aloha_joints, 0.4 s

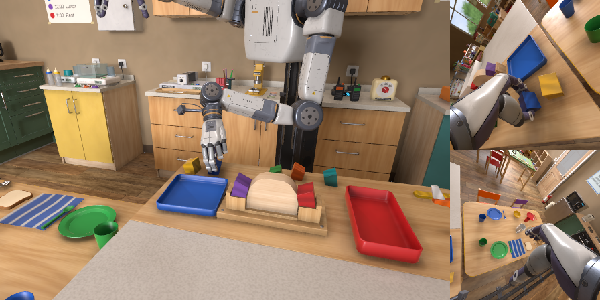R joints 105 15 -83 82 -111 88 -114, 625 7 458, 0 0 -100, 100 0 0, 96, tips 15 -12 123, 21 106 124, 4 106 125, -13 107 122, -28 104 102. L joints 9 7 -30 101 -29 -107 70, 452 185 27, -15 11 -98, -61 -79 0, 39, tips 15 -19 124, 24 -73 125, 7 -74 125, -10 -40 63, -21 -39 57. Torso joints 749. Base. Camera 846 866 400, -50 -78 -38, -84 54 0
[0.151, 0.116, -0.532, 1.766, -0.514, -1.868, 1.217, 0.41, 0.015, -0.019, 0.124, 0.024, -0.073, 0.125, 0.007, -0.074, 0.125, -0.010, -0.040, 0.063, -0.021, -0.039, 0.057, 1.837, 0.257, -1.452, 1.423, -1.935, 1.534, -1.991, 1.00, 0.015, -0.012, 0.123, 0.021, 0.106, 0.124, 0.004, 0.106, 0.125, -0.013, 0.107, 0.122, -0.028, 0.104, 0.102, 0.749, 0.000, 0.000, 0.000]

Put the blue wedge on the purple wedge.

[0.165, 0.137, -0.509, 1.863, -0.500, -1.930, 1.158, 0.25, 0.016, -0.037, 0.120, 0.023, -0.063, 0.123, 0.006, -0.065, 0.122, -0.009, -0.040, 0.059, -0.020, -0.040, 0.054, 1.837, 0.256, -1.452, 1.423, -1.936, 1.534, -1.990, 1.00, 0.015, -0.012, 0.123, 0.021, 0.106, 0.124, 0.004, 0.106, 0.125, -0.013, 0.107, 0.122, -0.028, 0.104, 0.102, 0.749, 0.000, 0.000, 0.000]
